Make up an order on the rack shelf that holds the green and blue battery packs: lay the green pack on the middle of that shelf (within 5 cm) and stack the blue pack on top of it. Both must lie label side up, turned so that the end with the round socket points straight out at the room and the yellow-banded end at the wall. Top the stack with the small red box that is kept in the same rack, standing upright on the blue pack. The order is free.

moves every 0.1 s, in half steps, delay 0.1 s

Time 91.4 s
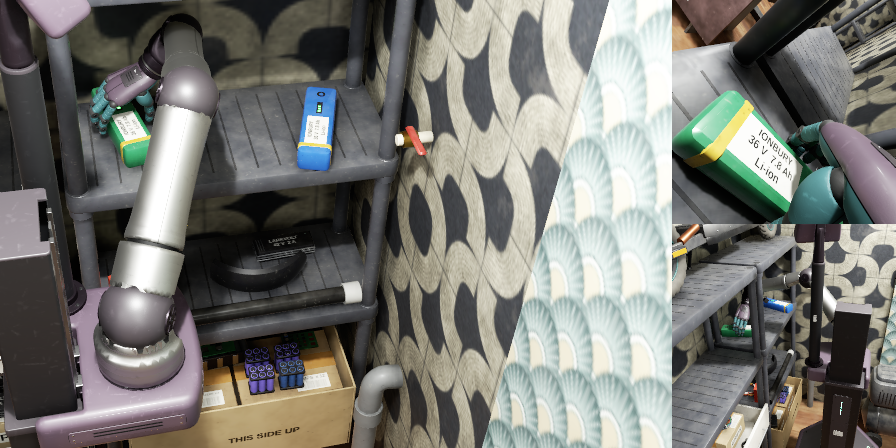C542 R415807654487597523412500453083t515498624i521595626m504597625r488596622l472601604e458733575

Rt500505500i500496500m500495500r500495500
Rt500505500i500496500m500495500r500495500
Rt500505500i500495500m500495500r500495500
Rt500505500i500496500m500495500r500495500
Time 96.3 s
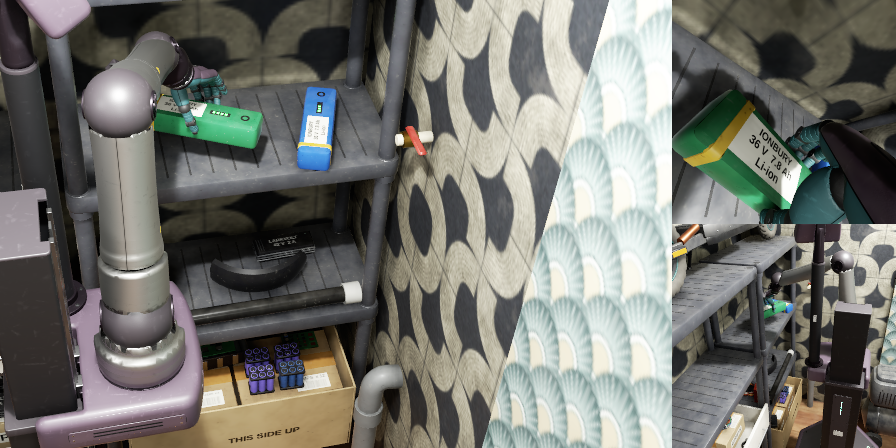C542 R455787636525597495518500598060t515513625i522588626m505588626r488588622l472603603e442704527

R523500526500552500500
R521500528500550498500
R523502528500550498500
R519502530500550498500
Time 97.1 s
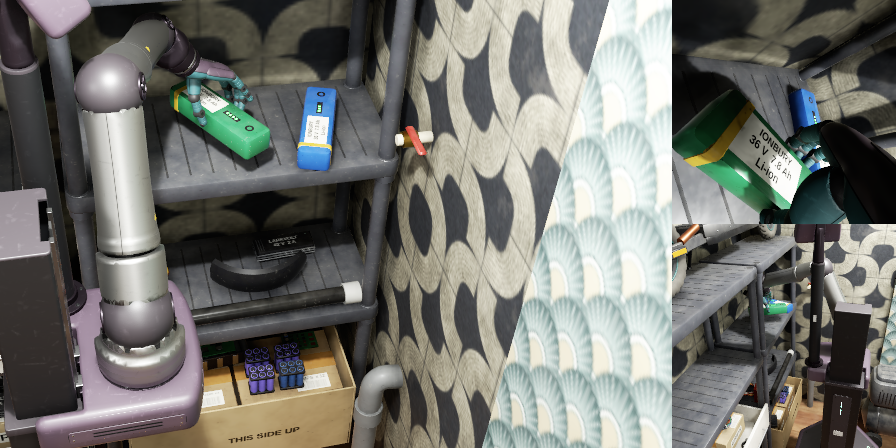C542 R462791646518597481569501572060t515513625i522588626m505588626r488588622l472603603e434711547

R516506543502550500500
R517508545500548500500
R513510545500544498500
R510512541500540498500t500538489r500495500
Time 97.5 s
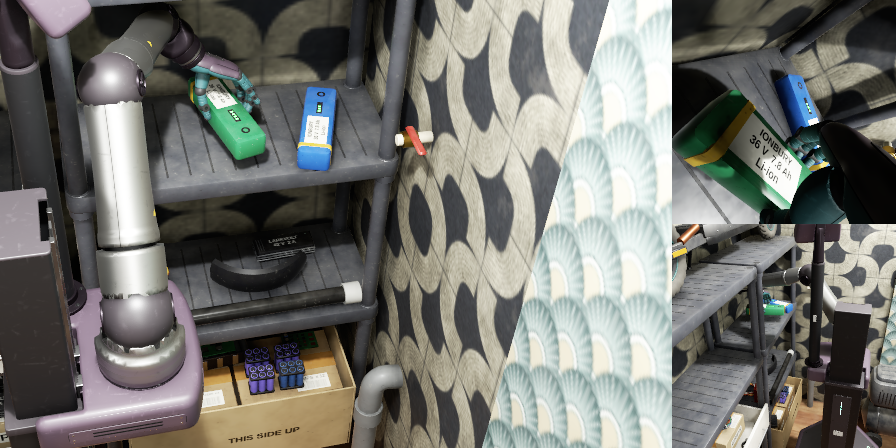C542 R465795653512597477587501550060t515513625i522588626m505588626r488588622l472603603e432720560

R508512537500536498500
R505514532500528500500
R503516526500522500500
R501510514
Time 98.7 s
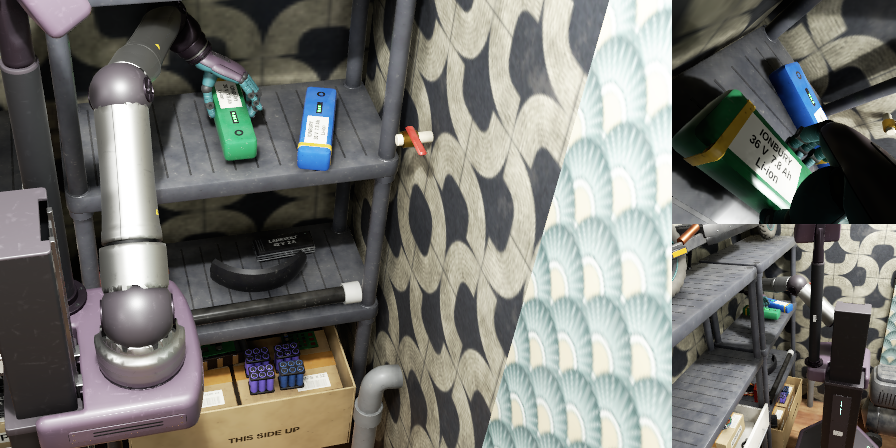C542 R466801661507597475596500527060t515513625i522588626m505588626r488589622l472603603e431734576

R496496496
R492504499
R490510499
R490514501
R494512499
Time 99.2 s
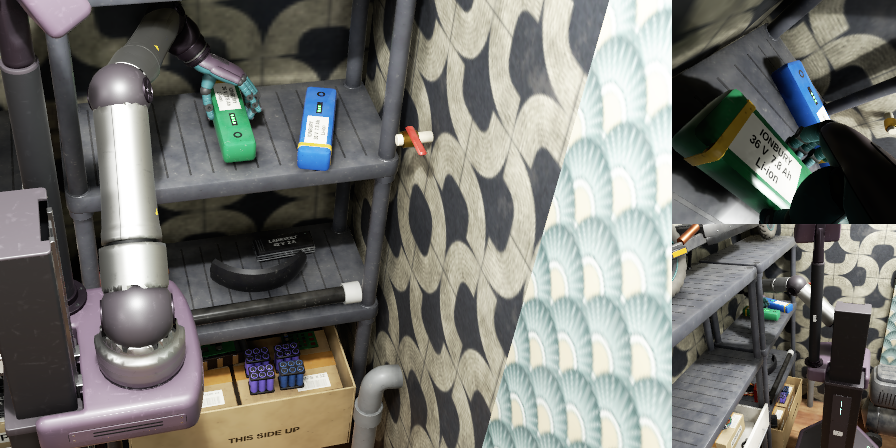C542 R466803661507597475596500527060t515513625i522588626m505588626r488589622l472603603e431735576

R496508498
R498504498
R498500498
hold
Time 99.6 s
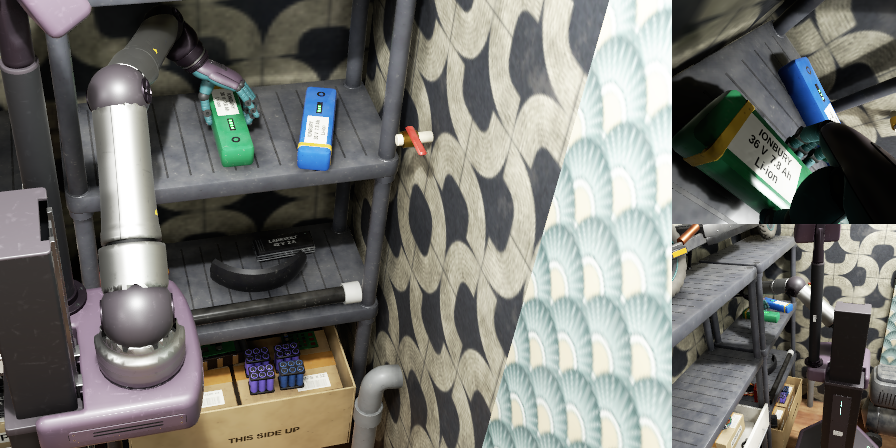C542 R465806662507597475596500527060t515513625i522588626m505588626r488589622l472603603e430736577

R500492496
R500492496500502500500
hold
hold
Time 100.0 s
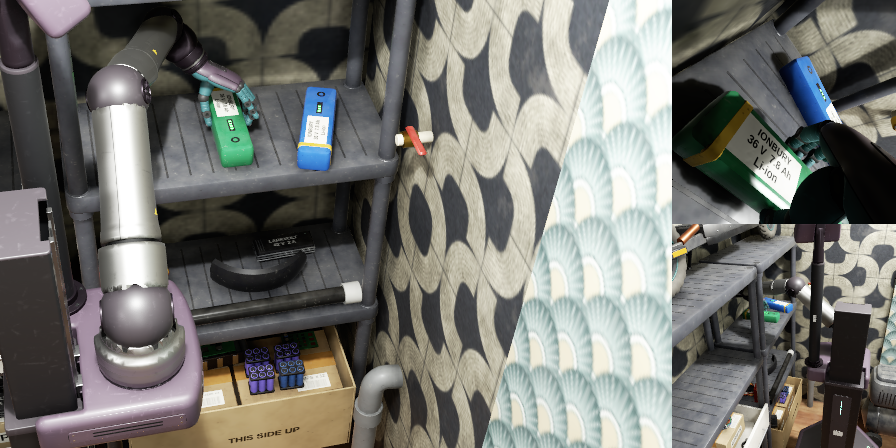C542 R465807662507596475596500527060t515513625i522588626m505588626r488588622l472603603e430736577

hold
R500494498
R500496498
R500500498
R500502498
R502504498
R502508498
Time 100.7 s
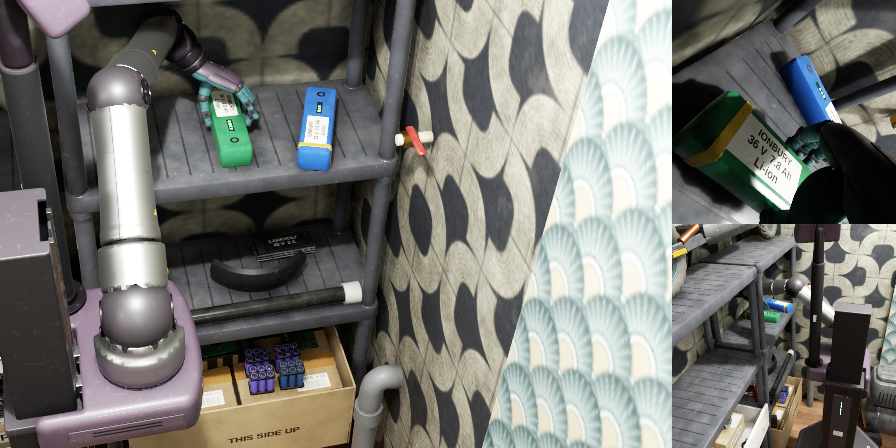C542 R465807662507597475596499526060t515513625i521587626m505588625r488588622l472603603e430737577

R500490500500500500500
R500490498
Rt502539489m499488498r501494500
hold
hold
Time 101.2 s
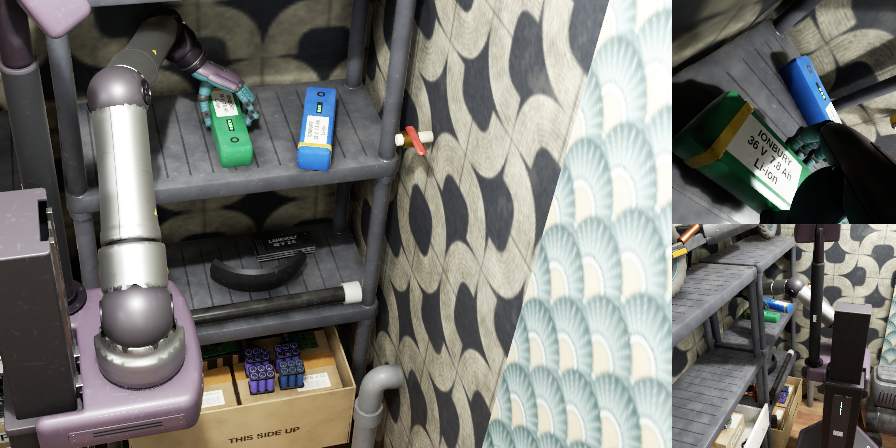C542 R465807662507596475596500526060t515513625i521587626m504588625r488588622l472603603e430737578

hold
Rt501537490i499480498r500495500
R502500496t500518498i500490500m500494500r500498500
R502502496t500499500i500501500m500501500r500501500
R502500496t500498500i500502500m500503500r500503500
R500498496t500496500i500504500m500505500r500505500
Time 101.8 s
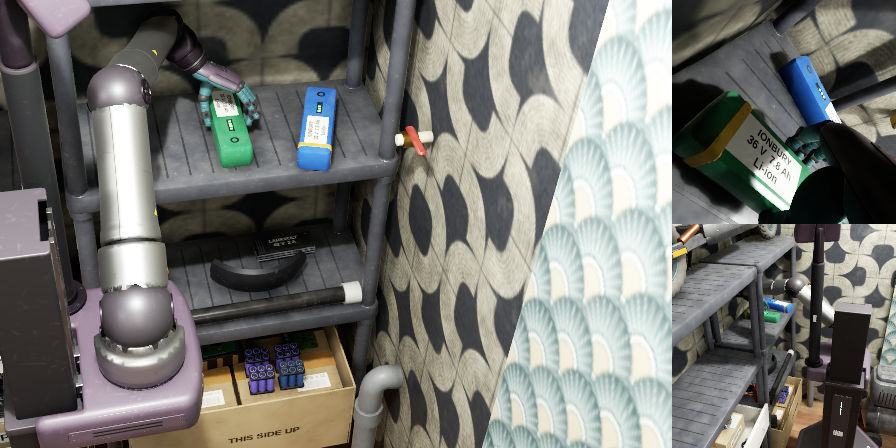C542 R465807662507597475596499527063t516510625i521588626m504589626r488589622l472603603e430736577

Rt499485499i500512500m500511500r500511500
Rt499474497i500517499m500516500r500513500l500501499
Rt500482498i500512498
Rt500492499i500504499m500505499r500506500
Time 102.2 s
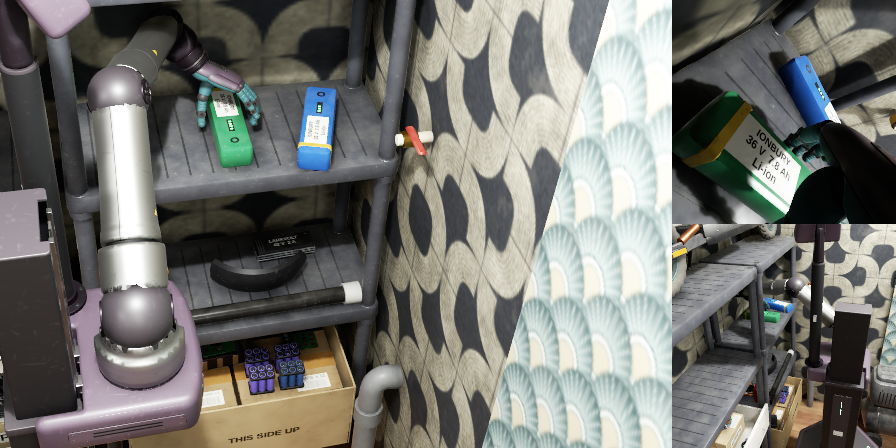C542 R465807661507596475596499526096t515491623i521604625m504603626r488601622l472603603e430736577

Rt500501501i500499501l500500501
Rm500499500
R504488496l501500500
R511468493l500501499
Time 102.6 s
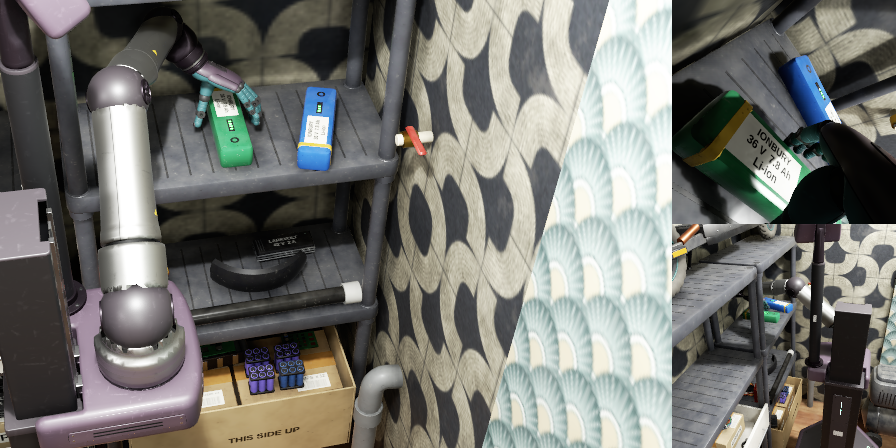C542 R465807661507596475596500526096t515489623i521603625m504605625r488605622l472603603e430737577

R527450489500500502500
R549440487496504502500l499502499
R575444482494510505500l499501499
R600458476492520505500
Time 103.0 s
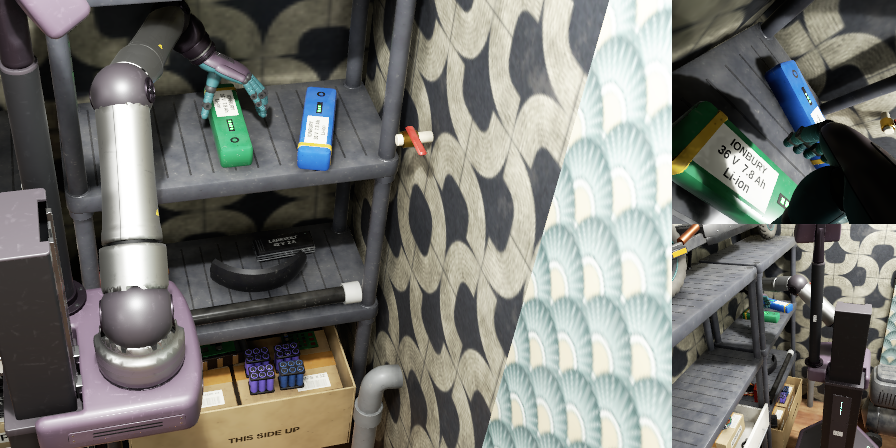C542 R470799660506596474597501526096t515489623i521604625m504605625r488605622l472602603e432734576

R616466474496528504500
R624468477506532501500l500501500
R624468491514530499500
R619468506520528496500
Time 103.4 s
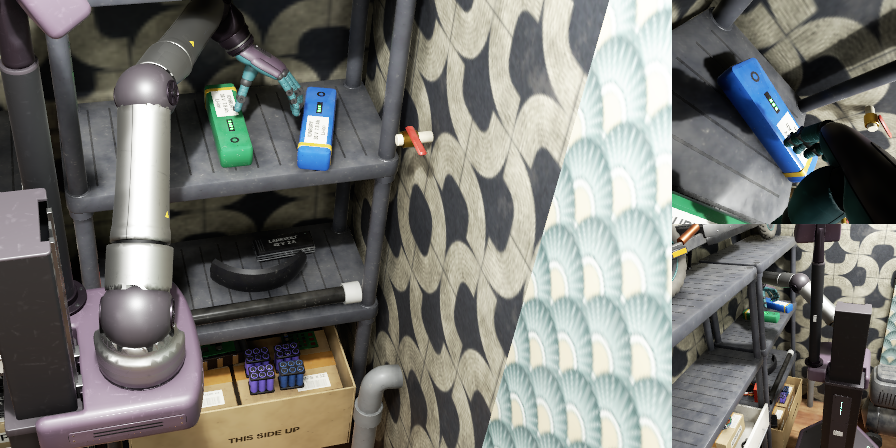C542 R488794657500596473599503511096t515489623i521604625m504605625r488605622l472604603e441735578

R609474521520522496500
R596482530518518496500
R578498532514512499500
R557516526
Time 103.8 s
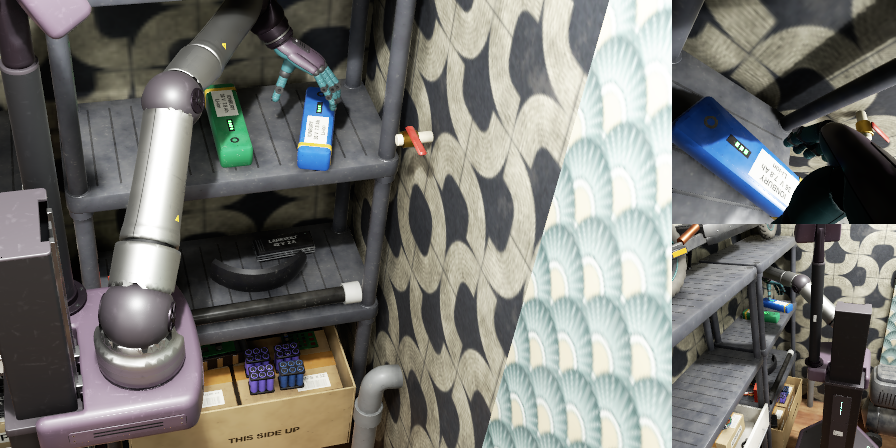C542 R506790661499599483600501498096t515489623i521604625m504605625r488605622l472603603e451740581

R536524518506502499500
R517518508
hold
R500500498
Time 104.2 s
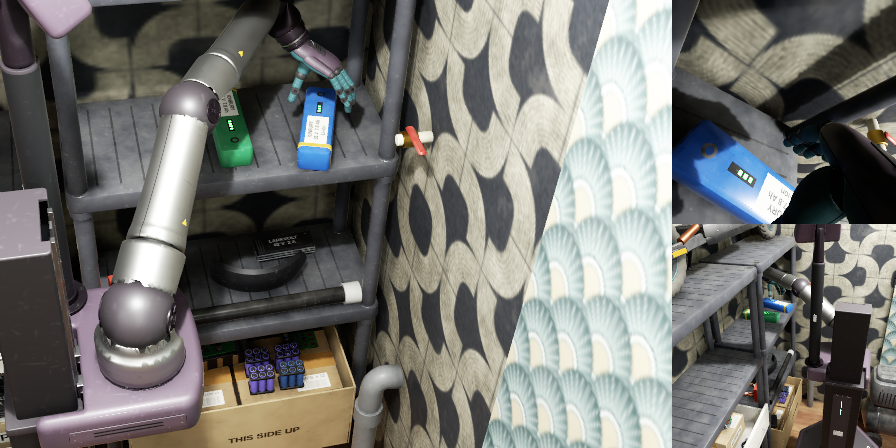C542 R512793664499599486600501496096t515489623i521604625m504605625r488605622l472603603e457747585

hold
hold
R497508494496500500500
R495518494492500499500
R495536494492500499500
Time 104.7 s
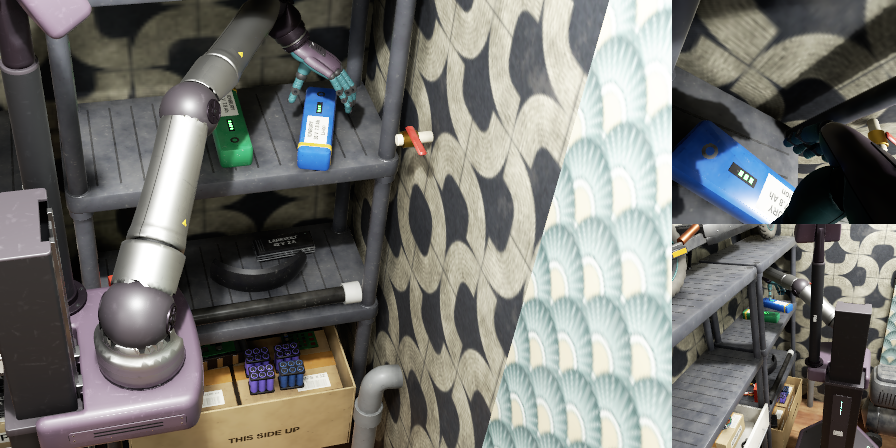C542 R512794664499599485600501496096t515489623i521604625m504605625r488605622l472603603e457748585

R498548496492500499500
R497552494
R497550494
R498542496
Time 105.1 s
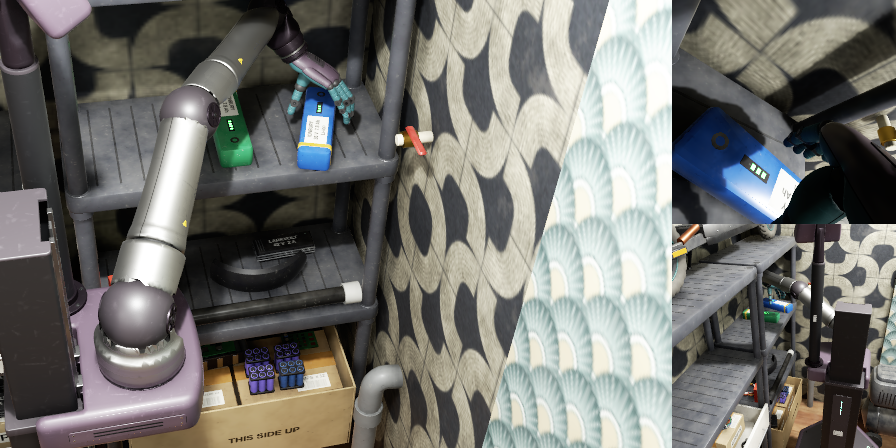C542 R512802664499598481600500496096t515489623i521604625m504605625r488605622l472603603e457751587

R498534496
hold
R498510496
hold
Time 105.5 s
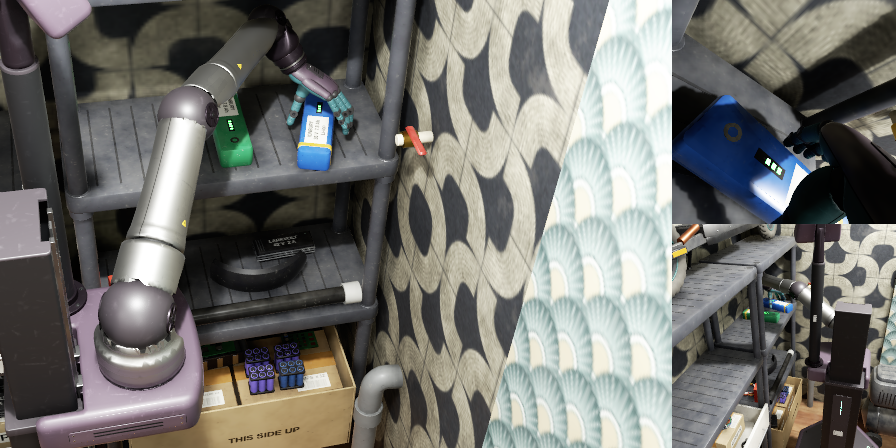C542 R512807664499598481600500496096t515489623i521604625m504605625r488605622l472603603e456751587

hold
Rt500508501i500494501m500495500r499496500l500497502
Ri500492501
Rm500495500l500497502
Rt500504500i500496500m500495500r500497499l500497501
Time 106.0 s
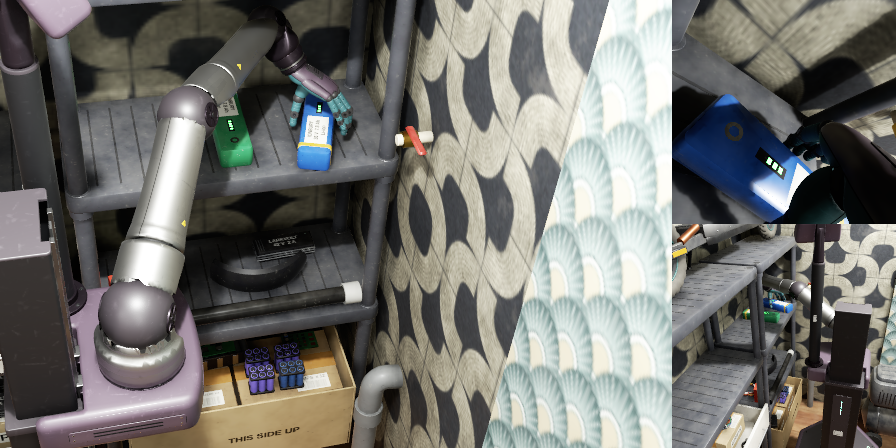C542 R512807664499598481600500496087t515497625i521597626m504600625r487602622l472601604e456751587

Rt500504500i500496500m500495500r500497499l500497502
Rt500504500i500496500m500495500r500496500l500495502
Rt500504500i500496500m500495500r500494500l500495502
Rt500504500i500496500m500495500r500494500l500498501
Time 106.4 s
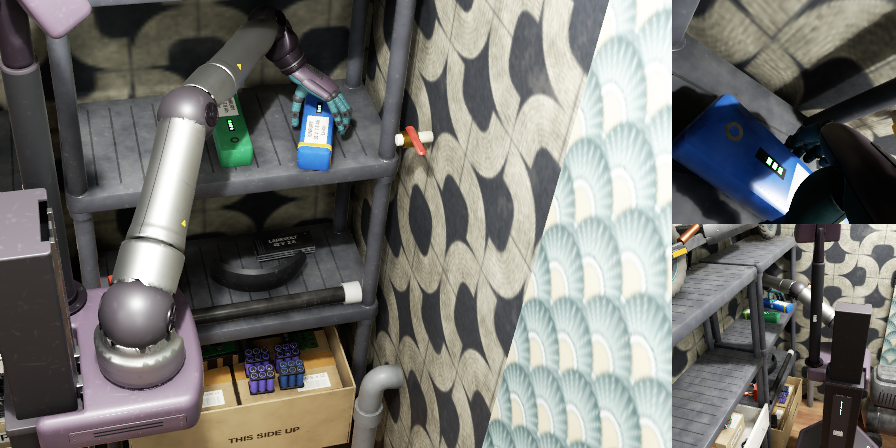C542 R512807664499598481600500496077t515501625i521592626m504594625r487598622l472595607e456751587

Rt500504500i500496500m500495500r500495500l500491502
Rt500504500i500496500m500495500r500495500l500491501
Rt500504500i500496500m500495500r500495500
Rt500504500i500496500m500495500r500495500l500495500
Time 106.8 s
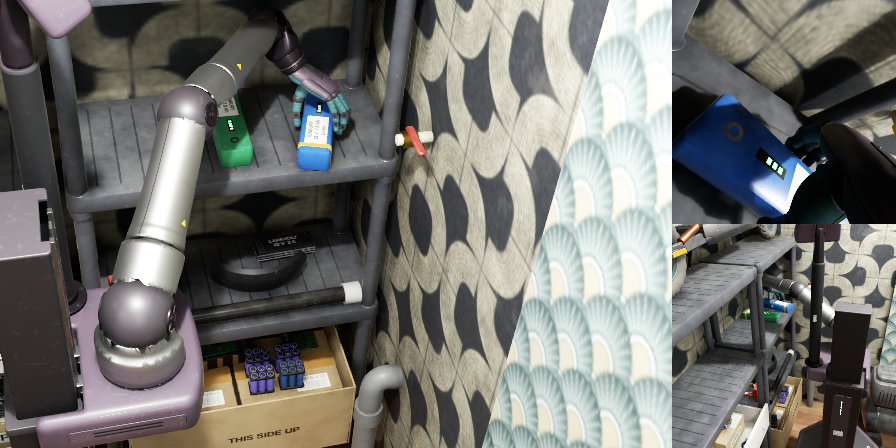C542 R512807664499598481600500496067t515506625i521587626m504588625r487590621l472585609e456751587

Rt500504500i500496500m500495500r500495500l500500501
Rt500499500i500501500m500499500r500494500l500499500
Rt500514500i500494500m500497500r500495500
Rt501529496i499486499m500493499l500499500
R498496496t502540491i499480497m500489498r500495500l500497501
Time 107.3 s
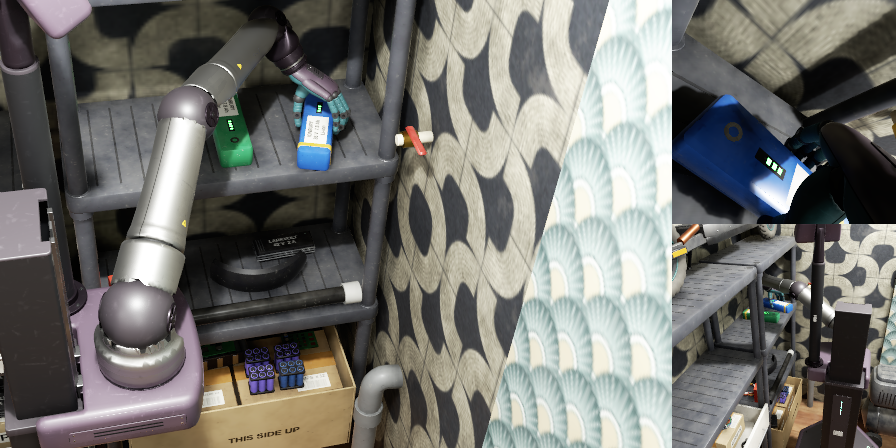C542 R512807664499598481600500496062t515508625i521585626m504585626r487585622l472584609e456751587

R498484496500498500500
R496470496500496500500t502539491i500477497m500486498
R493456495502486500500l501498500
R489442493502476498500r501494499
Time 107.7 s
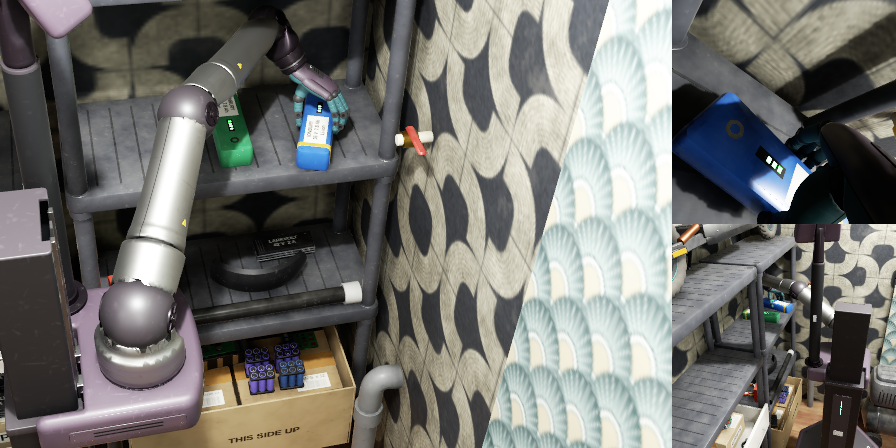C542 R512807664499598480600501498060t517510625i521585625m504585626r487584622l472583610e456751587

R485434489502466498500t499539490
R483432490502460498500t500540490i499478497m501488497l500499500
R481442492502456500500
R479450492502452500500
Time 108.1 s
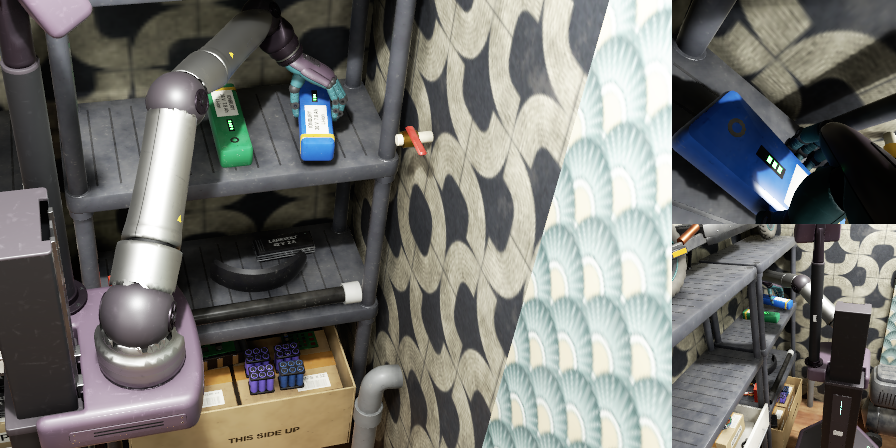C542 R510799663503598481599500517060t518510625i521585625m504584626r487584621l473582609e452741582

R477460490500452500500
R477466490500450500500
R475470490500450500500
R477472490502450500500
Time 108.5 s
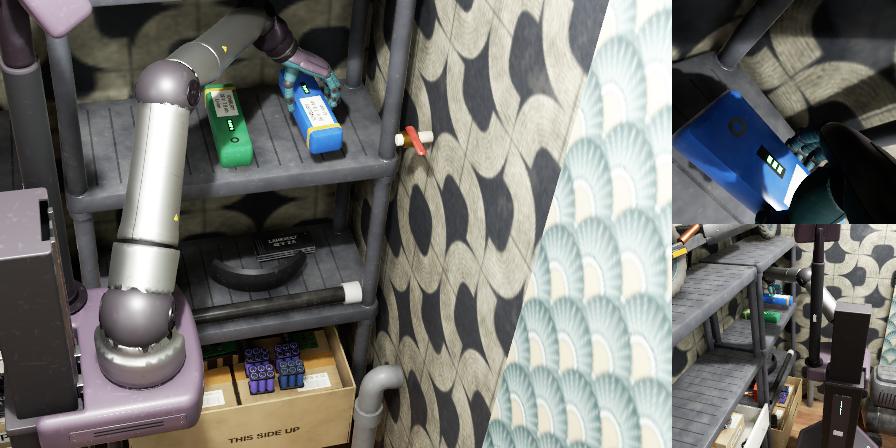C542 R507794662508598483590500543060t519510625i521585625m504584626r488584621l473582609e450730573

R477474490502452500500
R477474492502452500500
R475474492500452500500
R475476492500452500500
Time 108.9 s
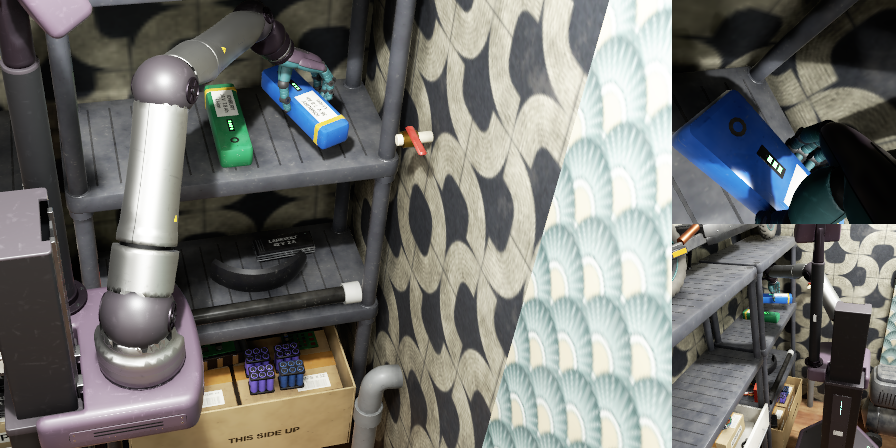C542 R503791661512598486574500567060t519510625i521585625m504584626r488584621l473582609e451722565

R475476492500450500500
R477478492502450500500
R477478492502450500500
R475480492502452500500
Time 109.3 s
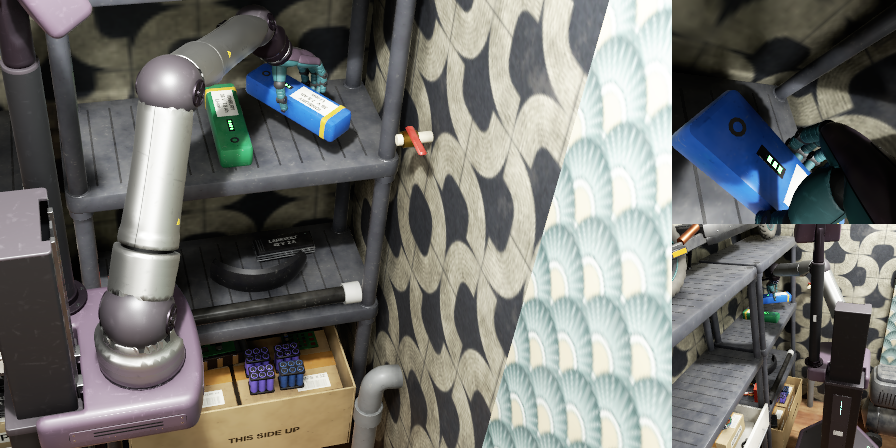C542 R500790661515598489556500583060t519510625i521585625m504584626r488584621l473582609e454717558

R475480492500452500500
R475480492500452500500
R475480494500450500500
R475480494502450500500
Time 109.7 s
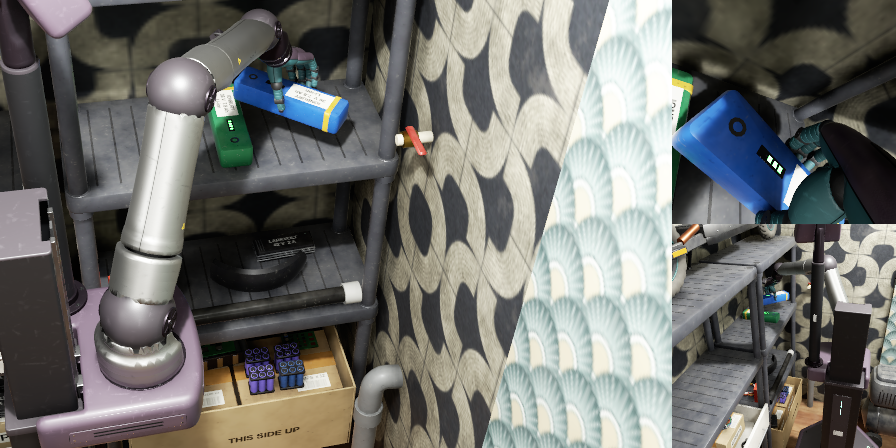C542 R496788660518598494527500596060t519510625i521585625m504584626r488584621l473582609e459715552

R475482494502450500500
R475482492502452500500
R477482492500452500500
R475482492500450500500
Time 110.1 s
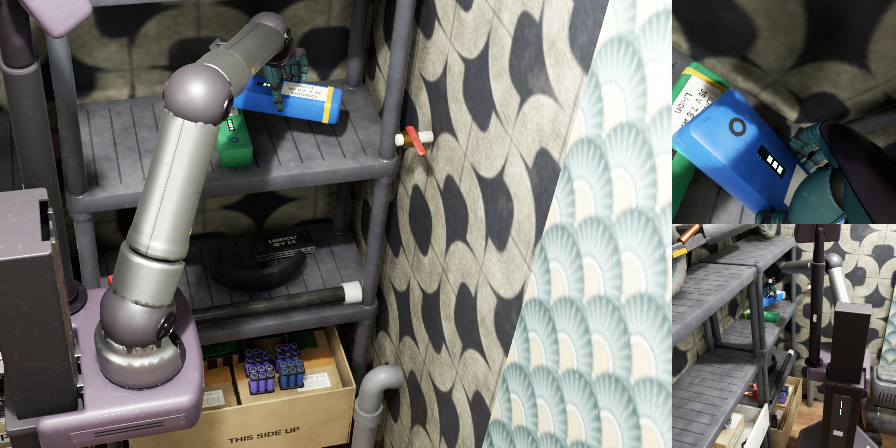C542 R493787660519598500499500600060t519510625i521585625m504584626r488584621l473582609e466714548

R475482494500450500500
R475482494502450500500
R475484494502450500500
R477486492502450500500
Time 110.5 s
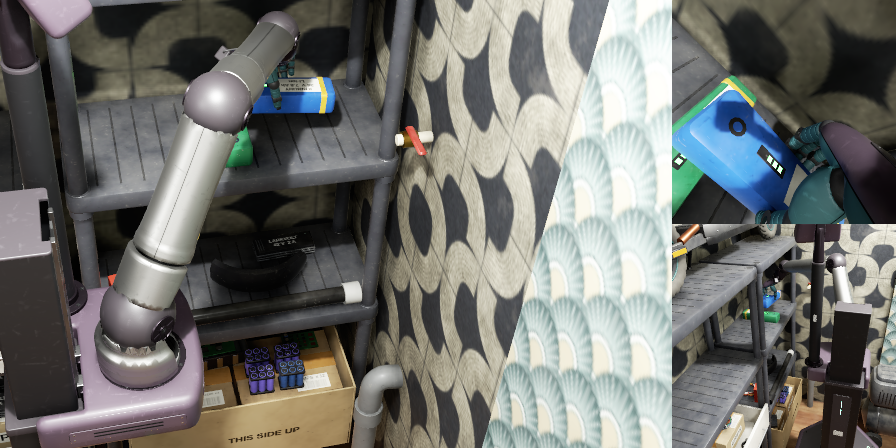C542 R489786659518598505471500596060t519510625i521585625m504584626r488584621l473582609e473715546

R477484492500450500500
R477484494500452500500
R475484494500452500500
R475486494500452500500
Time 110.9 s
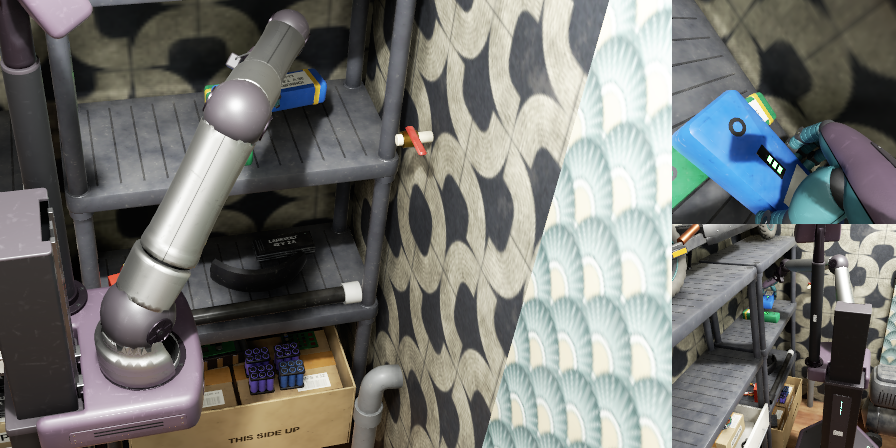C542 R486786659516598510446500584060t519510625i521585625m504584626r488584621l473582609e480718546

R475486494500450502500
R475486494500450502500
R475486494500450502500
R475486494502452500500
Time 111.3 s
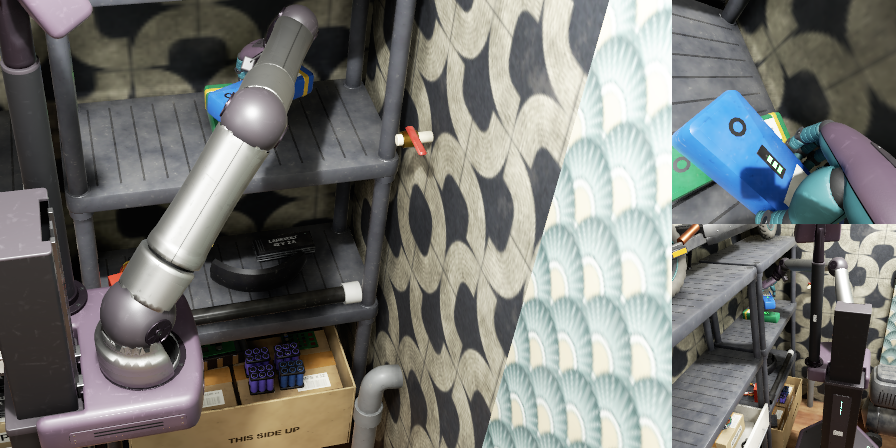C542 R482785659512598514424500565060t519510625i521585625m504584626r488584621l473582609e486723548

R475486494502452500500
R475486494500450500500
R475486494500450500500
R475488494500450500500
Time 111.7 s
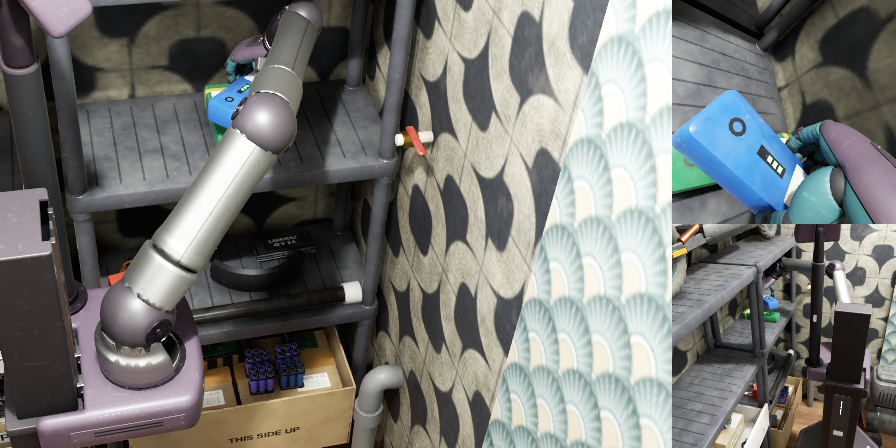C542 R478785659508598517409500541060t519510625i521585625m504584626r488584621l473582609e490728553

R475488494500452500500
R475488494500452500500
R475488494500452500500
R476488496500452500500
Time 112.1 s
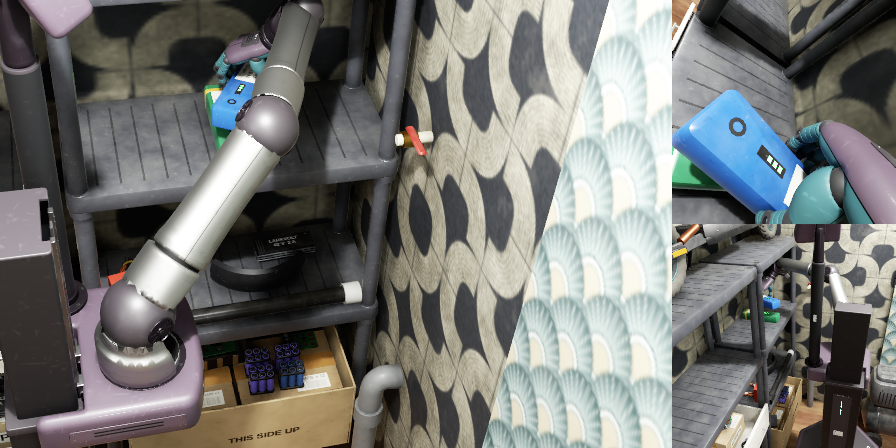C542 R475785659503598518402500518060t519510625i521585625m504584626r488584621l473582609e491734560

R476490496500454500500
R476492496500456500500
R475494494500460500500
R477496494502466500500
